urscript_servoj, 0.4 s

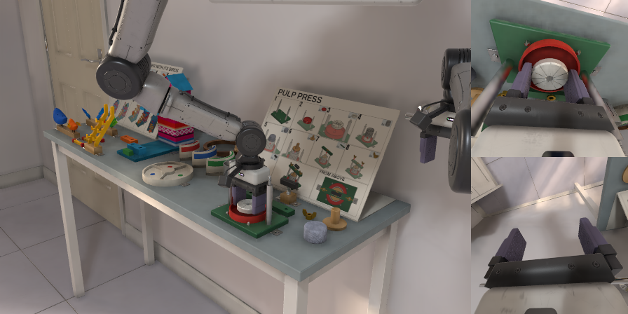R joints -38 2 0 142 0 -105 34, 157 -248 248, -1 -4 -100, 54 84 -4, 94. L joints 15 38 -76 96 25 -64 39, 254 187 45, 0 0 -100, 46 89 0, 58. Torso joints 730. Base. Camera -732 -133 549, 88 32 -34, 34 -94 0
servoj([-0.6578, 0.0431, 0.0025, 2.4729, -0.0046, -1.8264, 0.5931]) # right
rq_move(0) # right
servoj([0.2562, 0.6546, -1.3235, 1.6670, 0.4433, -1.1243, 0.6794]) # left
rq_move(98) # left
set_torso([0.730])
set_base([0.000, 0.000, 0.0000])

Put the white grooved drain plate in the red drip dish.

servoj([0.2518, 0.6414, -1.3246, 1.6304, 0.4399, -1.1008, 0.6710]) # left
rq_move(115) # left
set_base([0.000, 0.000, 0.0002])
